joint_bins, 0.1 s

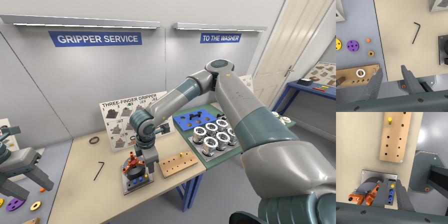R joints 106 26 -108 132 -87 72 13, 419 -75 96, 0 0 -100, -100 -1 0, 22. L joints 104 61 -95 129 -81 91 -111, 460 296 161, 0 0 -100, 0 -100 0, 54. Torso joints 663. Base. Camera 136 -34 587, 75 -34 -57, -41 -91 0

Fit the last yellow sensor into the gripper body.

129 139 125 129 128 129 118 45 128 128 128 128 128 128 128 108 128 128 128 128
